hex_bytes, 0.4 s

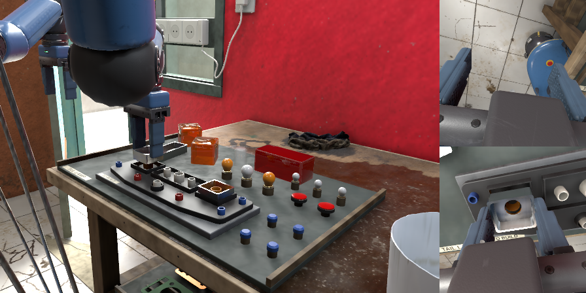R -146 243 745, 0 100 0, 73 0 -68, 49. L -428 175 1003, 0 100 0, 79 0 -61, 94. Base. Camera 320, 1 30 95, 100 -3 0

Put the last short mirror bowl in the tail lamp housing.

80380184180080080089B800800800800800800000800800800
